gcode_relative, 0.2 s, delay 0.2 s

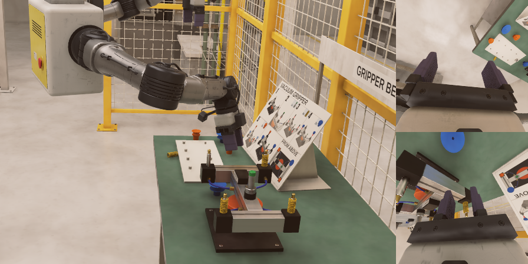R 393 -482 171, 17 -25 -95, 81 58 -1, 34. L 596 245 429, 0 0 -100, 0 -100 0, 94. Camera -401 -1733 740, 44 83 -34, 89 -45 6

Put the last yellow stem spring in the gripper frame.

T1 G91 G1 X3.3 Y39.7 Z-10.3 A-3.6 B-3.6 C6.5 S34.2
